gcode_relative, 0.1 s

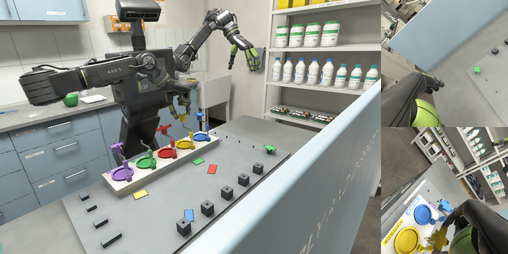R 380 -57 170, 28 -1 -96, 0 100 -1, 26, tips 14 18 125, 15 73 126, 7 45 63, -10 43 56, -22 42 51. L 414 258 300, 0 0 -100, -100 0 0, 96, tips 15 12 123, 21 -106 124, 4 -106 125, -13 -107 122, -28 -104 102. Base. Camera 961 -511 423, -70 59 -39, 66 75 -6

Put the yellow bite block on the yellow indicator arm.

T1 G91 G1 X-0.5 Y0.0 Z-2.1 A-0.3 B0.0 C0.0 S11.3
